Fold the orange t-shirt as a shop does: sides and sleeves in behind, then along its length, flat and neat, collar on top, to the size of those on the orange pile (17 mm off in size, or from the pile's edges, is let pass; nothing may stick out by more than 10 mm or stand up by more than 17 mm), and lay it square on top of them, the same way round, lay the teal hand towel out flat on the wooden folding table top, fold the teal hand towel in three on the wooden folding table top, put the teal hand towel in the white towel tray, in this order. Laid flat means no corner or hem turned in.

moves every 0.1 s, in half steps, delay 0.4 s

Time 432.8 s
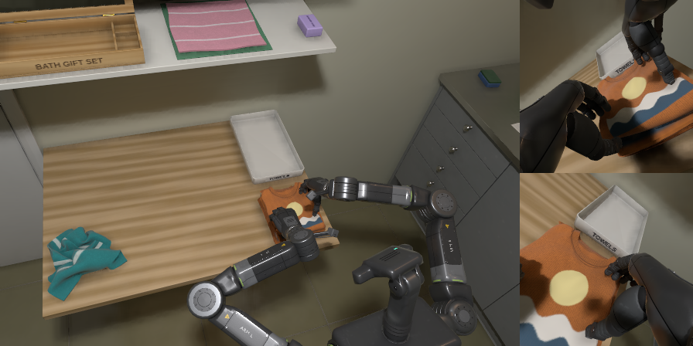C550 R563789460491599496464500593084t515497624i521596626m504596626r487597622l473594607e656752434 L542787432496596529530529409044t515483625i521424625m504424625r488423622l473421610e483767358

R502502500 L500508498500502502500
R502502498 L502508498
R502504498t500501500r500499500l499502499 L502508498
R502504500l499503499 L502510498
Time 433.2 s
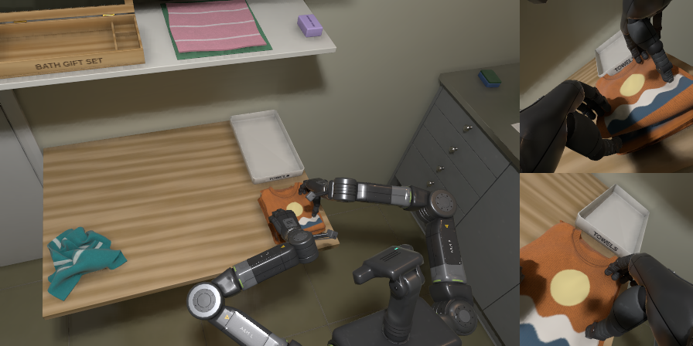C550 R563791460491599496464500593084t515497624i521596626m504596626r487597622l473594607e656752434 L542790432496596529530529409044t515483625i521424625m504424625r488423622l473421610e483768357

R502504500 L500510498
R502504498 L500510498
R502504498 L502508498
R502504498 L502510498
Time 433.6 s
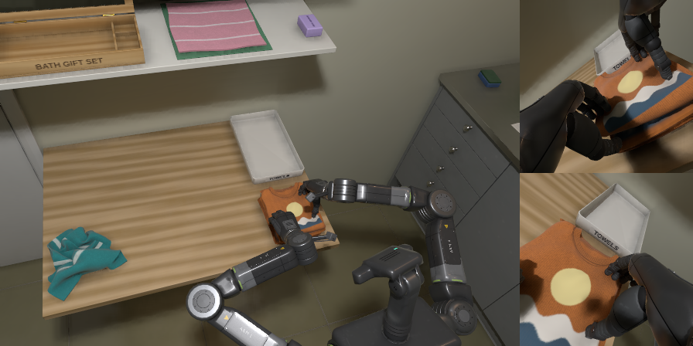C550 R563792460491599496464500593084t515497624i521596626m504596626r487597622l473593608e656753435 L542792432496595529529529409044t515483625i521424625m504423625r488423622l473421610e483769357

R502504500500502502500 L502508500
L502506500
R500502500500500500500
Lt500501500
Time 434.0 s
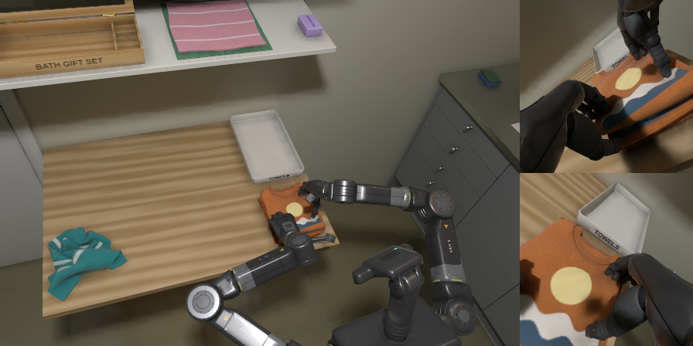C550 R563793460491599496464500593083t515498624i521596626m504596626r487596622l472597606e656753435 L541794432496595529529529409044t515483625i521424625m504423625r488423622l473421610e482770357

L500502500
R502500498
L500502500498500500500t500499500r500504500l500504500
Ri499500500 L501502504494500499500t500493499i500503500m500502500r500505500l500505500
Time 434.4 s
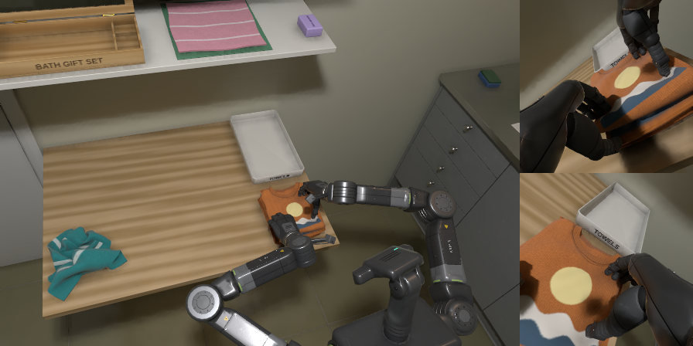C550 R563794460490599497465500594084t515498624i521596626m504596625r487596622l472597606e656754435 L542795432496595529529529409044t515482625i521424625m504423625r488423622l473421610e482771357

L499502506t500493499i500504500
L500502508500498500500t500493499r500503500l500502500
L497502507504498501500t501492499i500504500m500502500l500502500
L499502506509500502500t501490499m500502500r500502500
Rm500500499 L499502504509500502500t501490498i500505499m500503499r500502500l500502500
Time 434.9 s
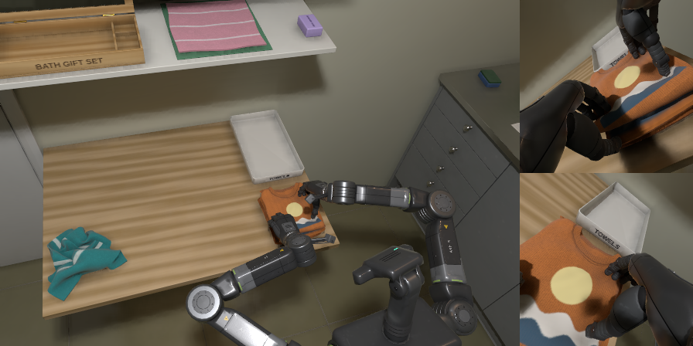C550 R563794460490599496464500593084t515498624i521596626m504596625r487596622l472597606e656754435 L541795432496596528529528408043t515481624i521424625m504423625r488426622l472425610e482771357

Rt500499500 L499502504509500502500t501492499i500503499r500503500l500502500
L499502504509500502500t501495500m500502500l500503500
Rr500501500 L501502504511500504500
L501504504509500504500i500501500r500501500
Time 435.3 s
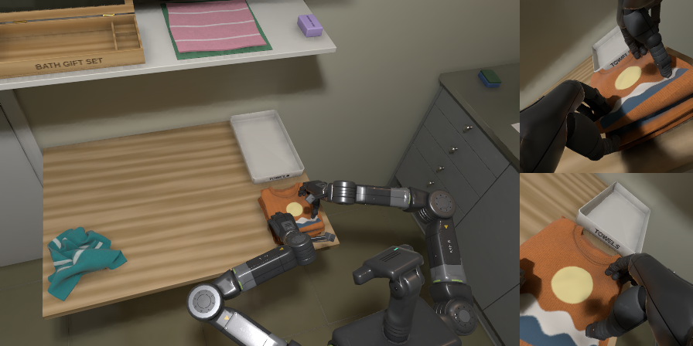C550 R563794460490599496465500593083t515498624i521596626m504596625r487596622l472597606e656754435 L541795433496596529529529409037t514479624i521427625m504426625r488429622l472427610e483771357

Rm500500501 L501504504509500504500t502494499i500502500m500502500r500502500l500501500
L499504504509500502500l500501500
L499504504511500502500i500502500
L500504502511500504500t502495499i500502500r500502499l500501500
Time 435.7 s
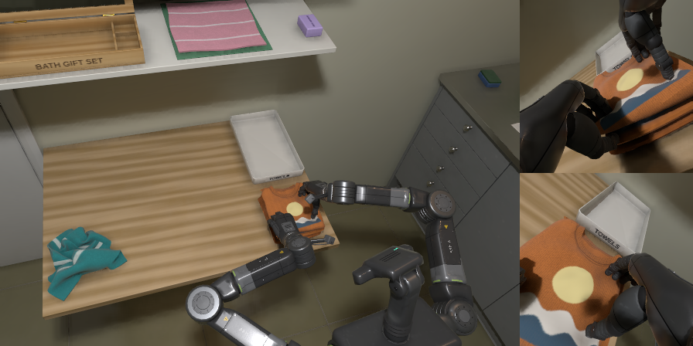C550 R563794460490599496464500593084t515498625i520596626m504596624r487596622l472597606e656754435 L541795434494594535529535411032t514476624i521430625m504428625r488431622l472430610e482772357

L500504502511498504500m500501500
L501504504509498504500l500501500
Rt502499500 L501502504509500502500t502496500r500501500
L502502502509500502500t502496500m500501500e499502496
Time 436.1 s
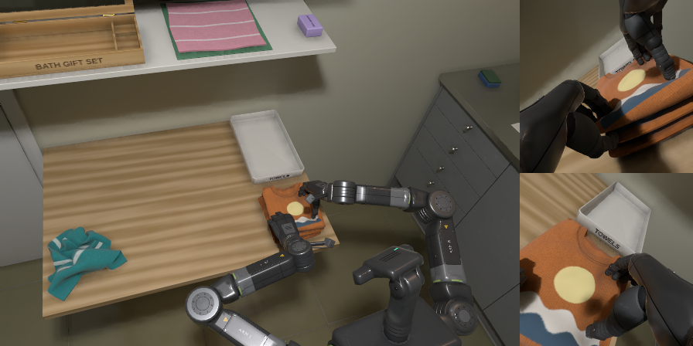C550 R563794460490599496464500593084t514498624i520596626m504596625r487597622l472597606e656754435 L541795434493591540528540413028t513474623i521431625m504430625r488433622l472431610e482774356

L500504502511500502500t502495500i500502500l500501500
L500504502509500502500t503494499i500503500m500502500r500501500
Lt503493499i500504500m500503500l500502500
Rt502500500 Lt503492498i500505499m500503499r500502500
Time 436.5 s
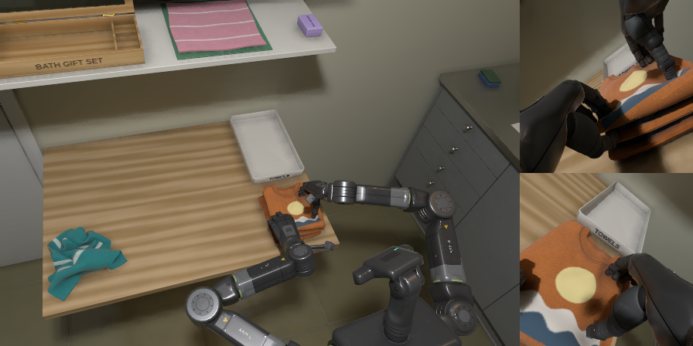C550 R563794460490599496464500593084t514498624i520596626m504596625r487597622l472597606e656754435 L540795435490589545527546416026t513473623i521432625m504430625r488434621l472432610e482775356

Lt503491498i500505499m500504499r500502500l501502500
Lt503490497i500506498r500502500l501502500
Rt503500500 Lt503489498
Lt503489497i499506498m500503499r500501500
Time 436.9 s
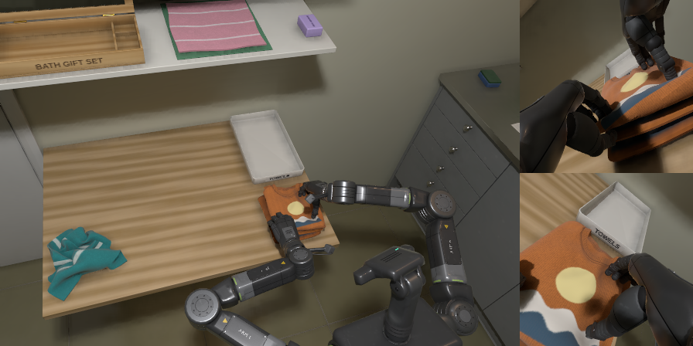C550 R563794460490599496464500593084t514497624i520596626m504596625r487597622l472597606e656754435 L540795435490586550526550418023t513470623i521433625m504431625r488435621l472433610e481775355

Lt502492498i499506499m500503499r500501500
Ri501500500 Lt501494498m500504499r500502500l500501500
Rt502501500 Li500506499
Rt501501500 Lt501494499m500503500r500502500l500502500
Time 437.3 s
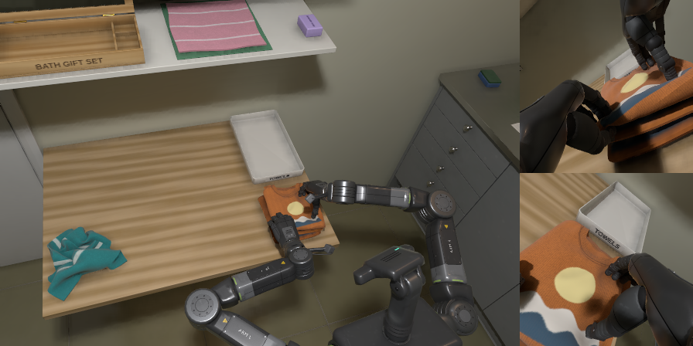C550 R563794460490599496464500593084t515497624i520596626m504596625r487597622l472597606e656754435 L540796435490586550526551418012t515462622i521436624m505434624r488437621l473436610e481775355

Lt501494498i500507498
Lm500504499r500502500l500502500
Rt500501500 Li500507498m500504499
Rm500501500 Lt500498500i500505499m500502500r500499500l500499500
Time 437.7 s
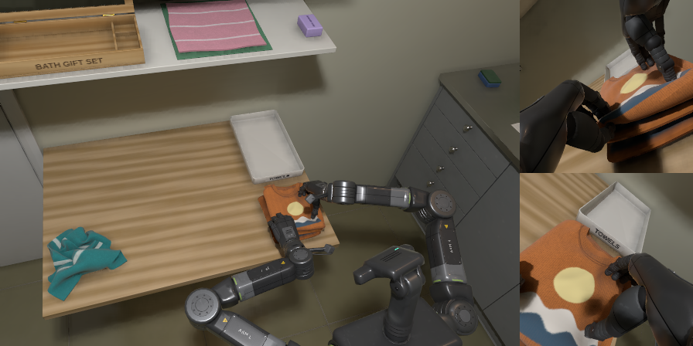C550 R563794460490599496464500593084t516497624i521596626m504596625r487597622l472597606e656753435 L540796435490586550526551418007t516459621i521438624m505436624r488439621l473437610e481775355

Rt499501500 L502502498t499506502i500501500m500499500r500496500l500496500
Ri500500499 Lt499511503i500498501m500498501r500495500l500494500
L503504495t499513503i500497501r500496500
Lt499514503m499499500
L503504495t499514503
Rt499500500i500500501 L503504495t499515503
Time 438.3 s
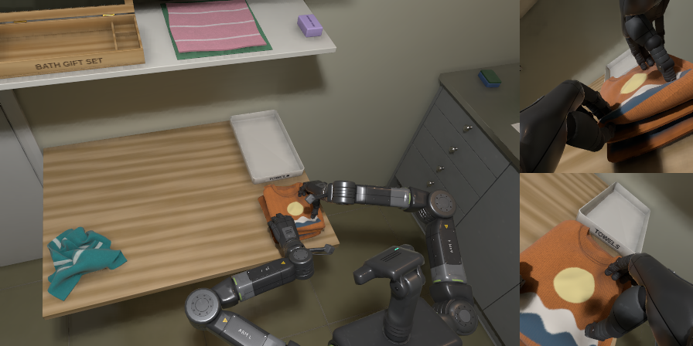C550 R563794460490599496464500593083t516498624i521596626m504596625r487597622l472597606e656753435 L540796435490586550526551418007t516460622i521438625m504437625r488439622l473437610e481776355

L503504493t499515503
L504504491t499516502
L504504489t498516502
L504504489t498514502
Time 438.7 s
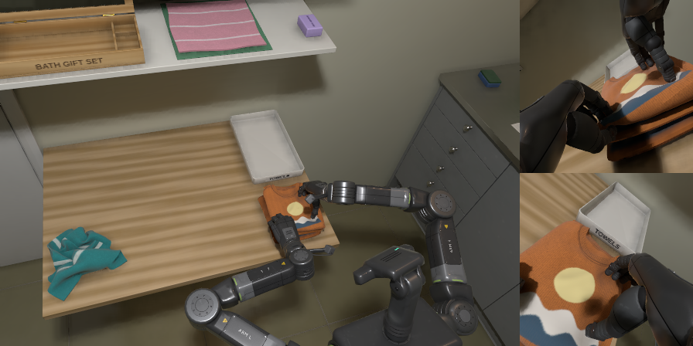C550 R563794460490599496464500593083t515498624i521596625m504596625r487597622l472597606e656753435 L541796435490586550527551418014t516464623i521435626m504435625r488435622l473433610e481776355

L504498489t500497500i500501499m501501500
L504498489t501491499i500502499
L504498489
Rt500499501
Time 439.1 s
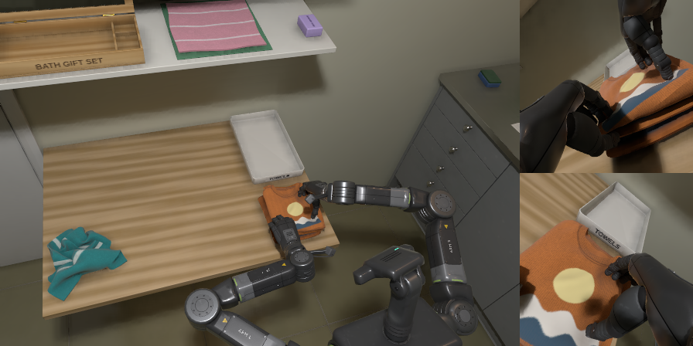C550 R563794460490599496464500593083t515498624i521596626m504596625r487597622l472597606e656754435 L541796434490586550526551418025t515474625i521434626m503435625r488435622l473433610e481776355

L503500495t500498500i500502500m500502500
Lm500503500
Rr500498500l500499500 Lm500503499
Rt500506500i500497500m500498500r500494500l501496502 Li500503499
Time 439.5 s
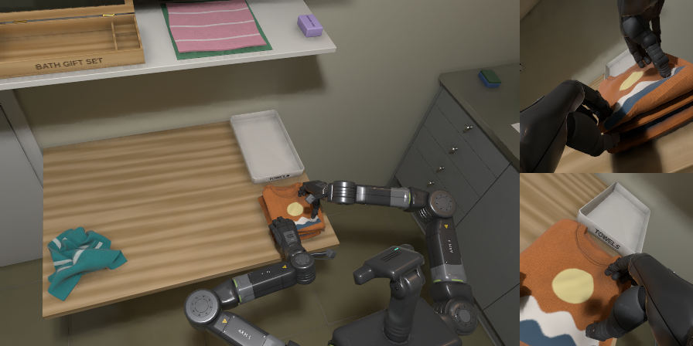C550 R563794460490599496464500593083t515498624i521596626m504596625r487597622l472597606e656753435 L541796432490586550526551418024t515473625i521434625m504434626r488435622l473433610e481776355

Rt500513501i500494501m500496500
Rt501517501i500491501m500495500 Lm500503499
Rt500511500i500494500m500495500r500497500l500498501
Rt500503500i500498500m500497500r500497500l500498501 Lm499503499
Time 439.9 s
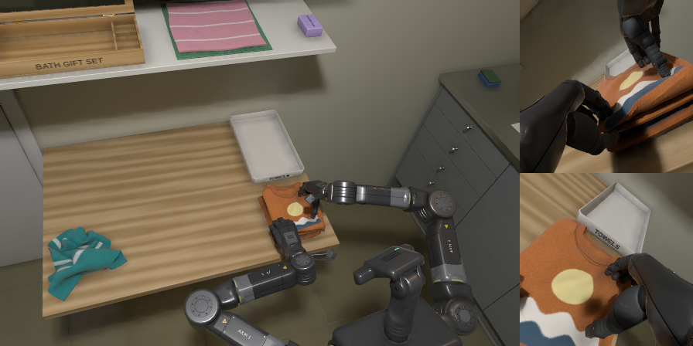C550 R563794460490599496464500593083t515498625i521596626m504596625r487596622l472595607e656753435 L542796431490586550526551418022t515471625i521434626m504434626r488435622l473433610e481776355

Rt500498499m500497500r500496500l500496501
Rt500497499i500499499m500497500r500495500l500496501 Li499502500m500504499
Rt500496499i500500499m500498500
Ri500499499m500497500r500496500l500497500
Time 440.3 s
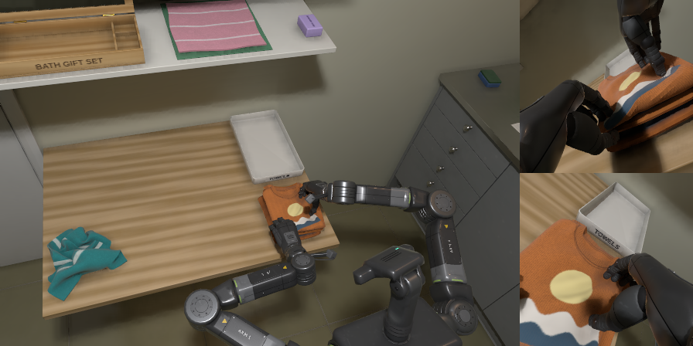C550 R563794460490599496464500593063t515511626i521588626m504592625r487590622l473592608e656753435 L542796431490586550526551418022t515471625i521435625m504434626r488435622l473433610e481776355

Rt500499500i500498500m500496500r500496500l500496500 Lm500503499
Rt500499500
hold
Rr500498500l500499500
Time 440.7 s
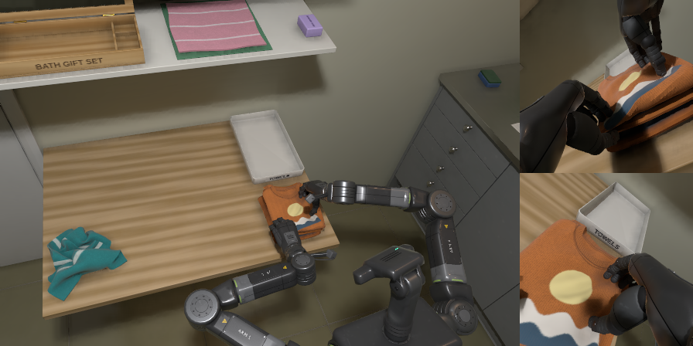C550 R563794460490599496464500593066t515508625i521588625m504590625r487586622l473588609e656753435 L542796432490586550526551418021t515471625i520435626m504435625r488435622l473433610e481776355

Li501502500
hold
Li501502499
hold
Lm501503499
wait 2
Li499501500
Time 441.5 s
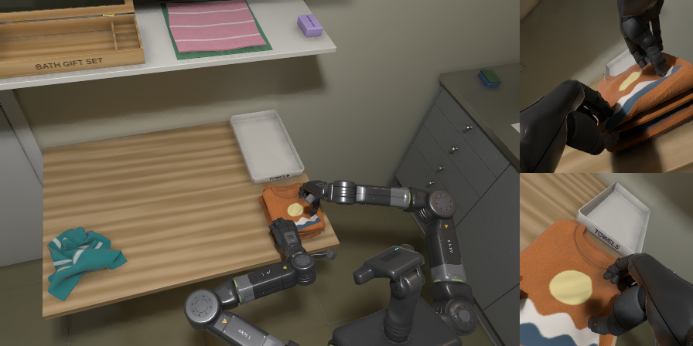C550 R563794460490599496464500593065t515508625i521587625m504587625r487581622l473583609e656753435 L542796431490586550526551418021t515471625i521436625m504435625r488435622l473433610e481776355

Lm500502499
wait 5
L502498498t500497500m500501500r500503500l500503500
L502496498t500492498i500503499r500506500l500506500
Lt501486496i500507498m500504499
L502496500t502481494i500511497m500506498
L502496498t502479491i499514496m500508497
L502496498t502481491i499514495m500508497r500502500l500501500
L502496498t502481491i499515495m500508497l500502500
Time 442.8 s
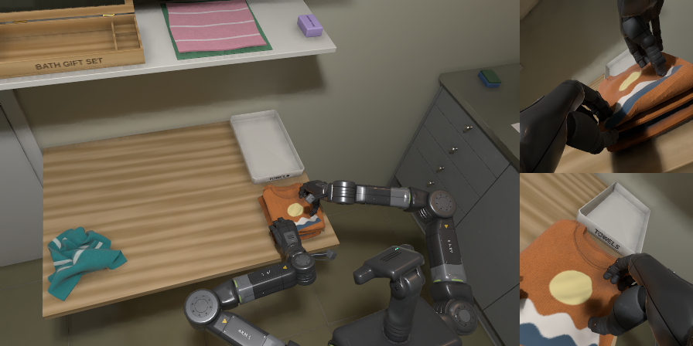C550 R563794460490599496464500593065t515508625i521587625m504587625r487581622l473583609e656753435 L542796431490586550526551418018t515468624i521436625m504435625r488438622l472436610e481776355

L502496498
Li500516495r500502500
Lt502483493l500501500
Lt502482492m500508498l500501500
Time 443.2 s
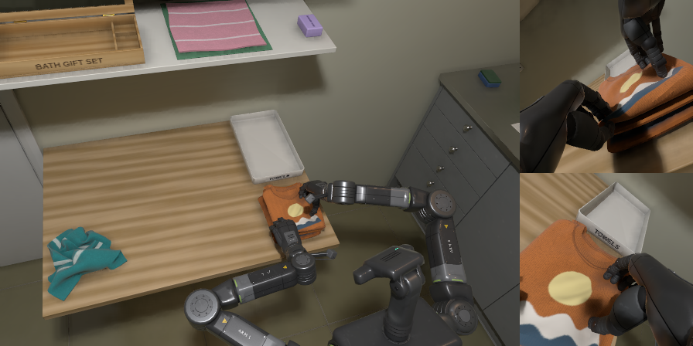C550 R563794460490599496464500593065t515508625i521587625m504587625r487581622l473583609e656753435 L542796431490586550526551418004t516457621i520438625m504438625r488441622l473439610e481776355

L502498498t502481491i499517494m500509497r500502500l500502500
Lt502480490i499518494
Lm501509497l500502500
Lt503479490r500502499
Li498518493m501510497
Lt502478489i498519493m500510496l500501500
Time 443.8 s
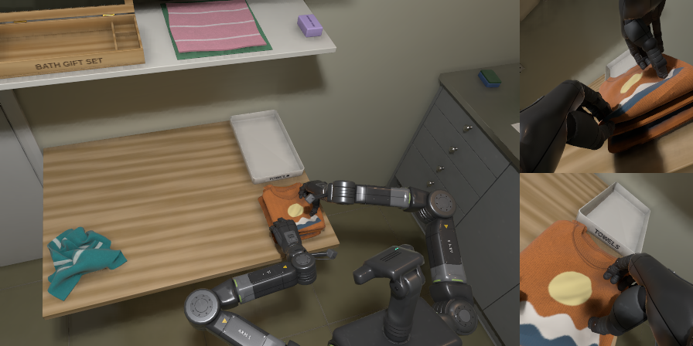C550 R563794460490599496464500593065t515508625i521587625m504587625r487581622l473583609e656753435 L542795431490586550526551418003t516457621i521438626m503439625r487443622l472442610e481775355

Lr500502500
hold
Lt503477489m501510496
Ll500501500
hold
Li499520493r500502500
hold
hold
Lt503476488i500520492m501511495l500501500
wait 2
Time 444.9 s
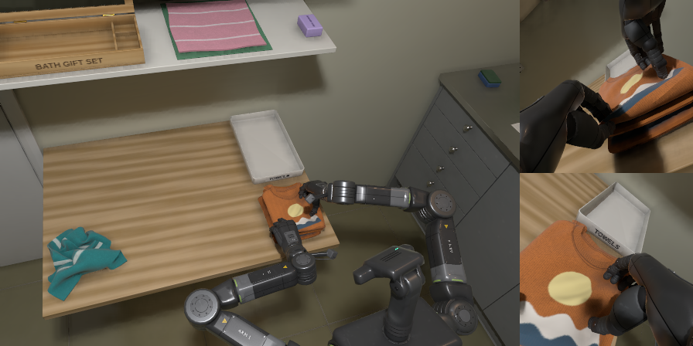C550 R563794460490599496464500593065t515508625i521587625m504587625r487581622l473583609e656753435 L542795431490586550526551418003t516457622i520439626m504440626r487446622l472445610e481775355

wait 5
L502498498
L503496497
L503494497
L503494495
L503494495
L503494493
L503496493
L502496491
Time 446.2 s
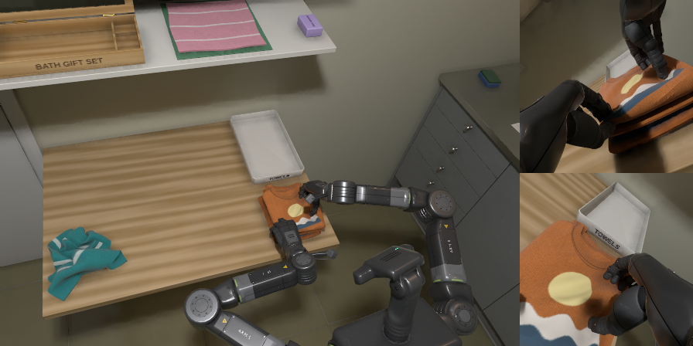C550 R563794460490599496464500593065t515508625i521587625m504587625r487581622l473583609e656753435 L542795431490586550526551418002t516457622i522440626m504440626r487447622l472446610e481775355

L502498491
L504498491
L504498489
L503498487
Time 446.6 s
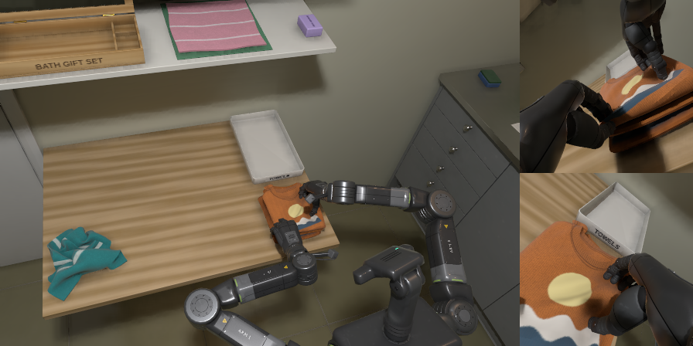C550 R563794460490599496464500593065t515508625i521587625m504587625r487581622l473583609e656753435 L542794430490586550526551418002t516457622i522440626m504440626r487447622l472446610e481775355

L503498487
L505500487
L505500487m500510496
L505500485
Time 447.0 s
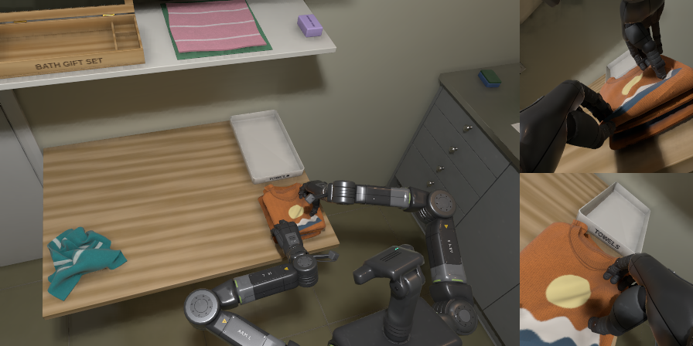C550 R563794460490599496464500593064t515507625i521586625m504587625r487581622l473583609e656753435 L542794429490586550526551418002t516457622i522440626m504440626r487447622l472446610e481775355

L503500487e498494498
L503500487
L502498491i498520492
hold
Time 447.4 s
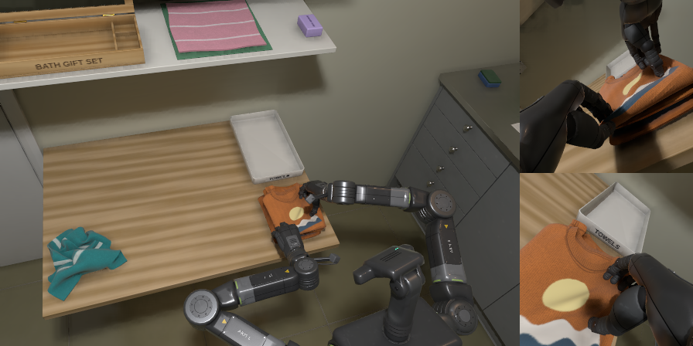C550 R563794460490599496464500593064t515507625i521586625m504587625r487581622l473583609e656753435 L543794427490586550526551418002t516457622i522439626m504441626r487447622l472446610e481775354

hold
hold
hold
hold
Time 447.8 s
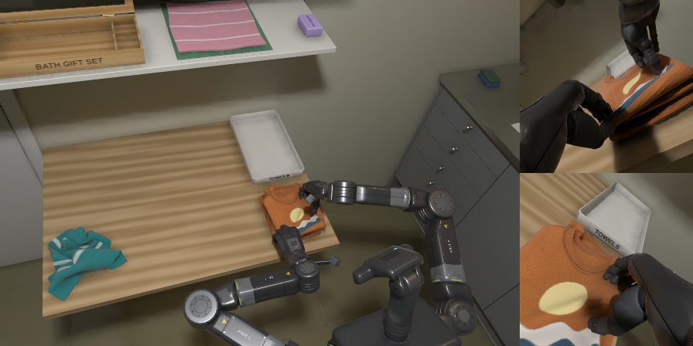C550 R563794460490599496464500593064t516507625i521586625m504586625r487581622l473583609e656754435 L543794425490586550526551418002t516457622i522439626m504441626r487447622l472446610e481774354

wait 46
Rt499499499i500501500r500502500l500502500 L502498500t501483492i499516494m500508496r500499499l500498500
Ri500503500m500502500r500506500l500505500 L500498502t500497499i499508497m500503498r500496499l500495500
Rt499497500i500504500m500504500r500509500l500508499 Lt499507502i500502499m500500499r500493500l500493500
Rt500497500i500504500m499504500r500508500l500506499 L500498502t499510502i500500499m501498500r500493500
Rr500504500 L502498502t498508501i500500499m501499500l500496500
Rt500496500i500505500m499505501r500503500l500503499 Lt499507500i500498499m500497500r500496500l501496500
Rm500506501l500502499 Lt500503500i500498500
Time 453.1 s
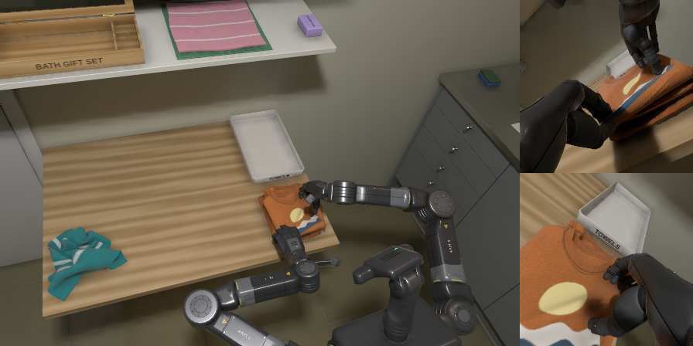C550 R563794460490599496464500593065t515506624i521586625m505586625r487583622l472586609e656754435 L544794425490586550526551418003t516458623i521439626m503441626r487446621l472444610e481774354

Rt500496500i500504500 Lt500501500
Rt500496500i500504499m500506500r500502500l500502499 Lt500502500i500496500m500497500r500497500l500496500
Rr500502500 Lt500504500i500495500m500496500r500496500l500495500
Rl500501500 Li500496500m500496500
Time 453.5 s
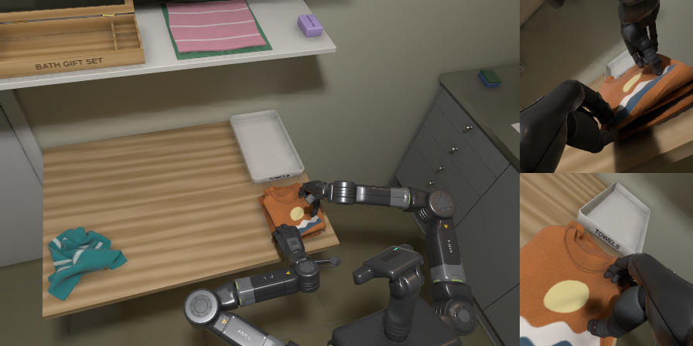C550 R563794460490599496464500593072t515503624i521590626m504589625r487590622l472592608e656754435 L544794425490586550526551418014t515468624i521439625m504439625r487439621l472437610e481774355

Rt500499500i500501500 Lt500502500
Rt500498500i500501500m500504500r500502500l500501500 L502496498t500502500i500498500m500497500r500497500l500497500
Lt500505500i500495500m500495500r500495500l500495500
Rt500497500i500502500m500506500r500503500l500502499 L503494495t500503500i500497500m500498500r500497500l500497500
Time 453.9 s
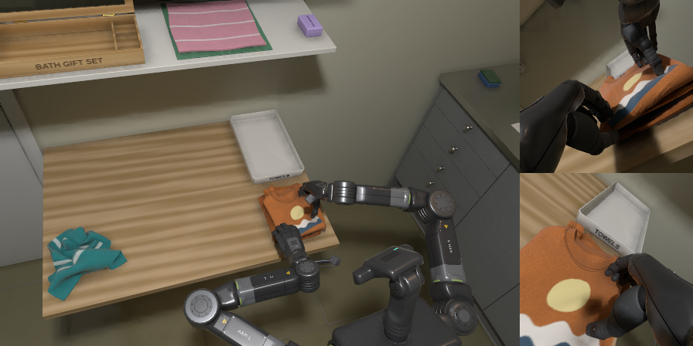C550 R563794460490599496464500593080t515499624i521595625m504594625r487593622l472595607e656754435 L544794425490586550526551418021t515471624i521435625m504435625r487435622l473433610e481774355

L503494495t500507500i500493500m500494500r500493500l500494500
L503492495t500506500m500494500l500494500
R502494500i500501501 L501488496496502499500
R502486500t500502500i500497501m499500500r500496500l500498501 L501480496491502498500
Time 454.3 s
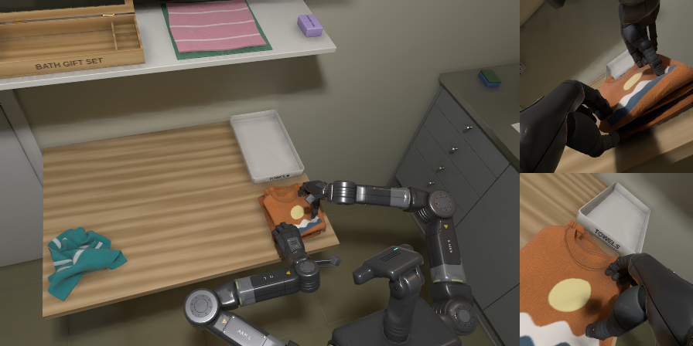C550 R563794460490599496464500593083t515498625i521596625m504595625r487594622l472595607e656754435 L544794425490586550526551418029t515475624i521431625m504431625r487431622l473429610e481774355

R502476498t500509501i500493501m500497500r500495500l500497501 L501468496491504496500
R502468498t500516501i500489500m500494500 L503460495491504496500
R502464498t501519501i500489500m500494500 L501460494489504496500
R502466498500500502500t500495499i500503499m500498500r500503500l500503499 L499460496489504496500t501499500r500501500l500501500
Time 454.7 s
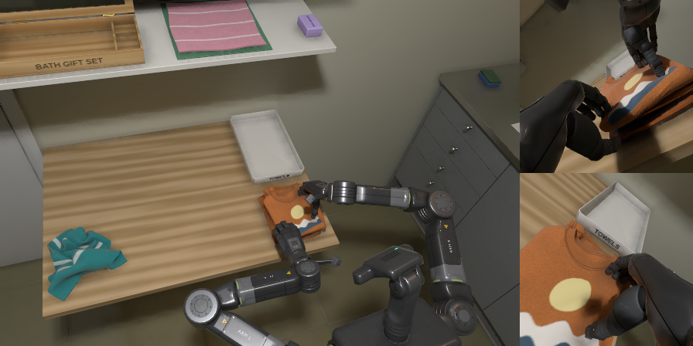C550 R563794460490599496464500593087t515496625i521598625m504598625r487596622l473595607e656754435 L544793424490587549526550417042t515482624i521425625m504424625r487424622l473422610e481773354

R504472501497498507500l500502499 L494464499487506495500t501495500i500502500m500501500
R508474509496496511500t499490499i500505500m500499500r500500499l500501500 L490466502485506495500t500498500m500502500r500502500e495478485
R516476517495494513500r500498500l500499500 L485468505484506493500t500496500l500502500
R521476522495494513500t500501500i500497500m500497500l500498501 L481468506484506493500t500491498i499505499m500503499r500502500l500503500
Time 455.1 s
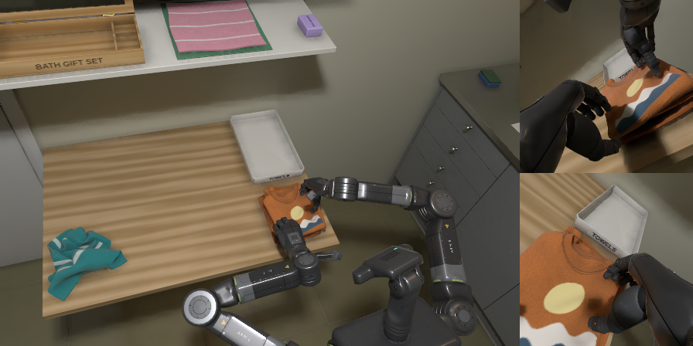C550 R563789460490599496465500593064t515511626i521586626m504593625r487591622l473592608e656751434 L544787424493590543526544414043t515482624i521424625m504424625r487424622l473421610e480769354

R526482527495496513500t500502500i500498500m500499500r500498500l500498501 L477472507487506495500t500499500i499500500m500501500
R528480533495496513500t501511500i500494500m500497500r500497500l500497501 L473472510487508495500t500495499i500503500m500502500r500502500l500502500
R530482532494496511500t500503500i500498500r500497500 L472474510487506495500t500504501i500500501l500500499
R530482534494496511500t500504500i500497500m500497500r500497500l500497501 L470476511487506495500t500499500i500501500m500501500r500502500l500502500
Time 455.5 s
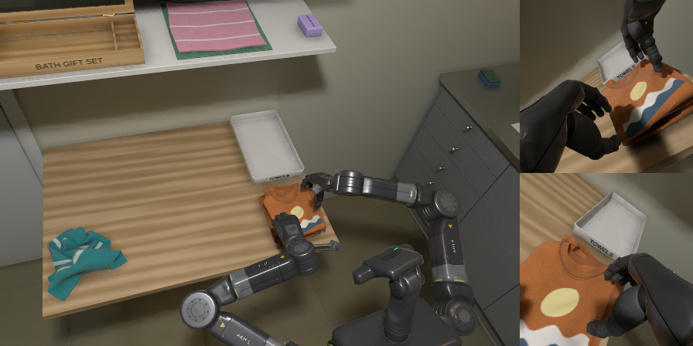C550 R564783461485599494462500593075t515502625i521592626m504592625r487592621l472594607e659751434 L542781424498594535523534409038t515479624i521426625m504425625r487425622l473423610e480765351

R530484532496496511500t500512499i500492500m500494500 L470478511489504496500t501493499i500504500m500502500l500501500
R530486532496496509500t500499500i500500499m500499500r500498500l500498501 L472480510489504496500t500501500i500501500m501500500l500502500
R527486529498496509500t500505500i500497500m500497500r500498500 L475482507491504498500t500497500i500503500m500501500r500501500
R524488526497498507500t500494500i500503500m500501500 L477484507493504497500t499505501i500499500m500501500
